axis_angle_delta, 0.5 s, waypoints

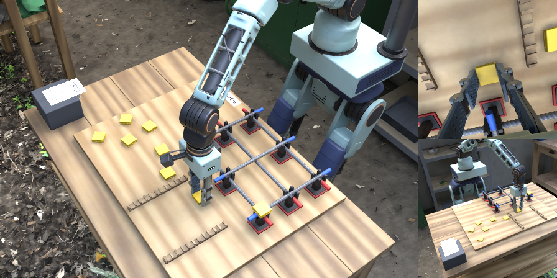R 621 154 890, 0 0 -100, 0 -100 0, 33. Base. Camera 1027 765 1893, -39 -55 -73, -82 57 0

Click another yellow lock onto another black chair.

position: 0.0 0.0 0.8; rotation: -0.15 0.14 -0.98 0.6; gripper: 2.4
base: 0.0 0.1 0.0
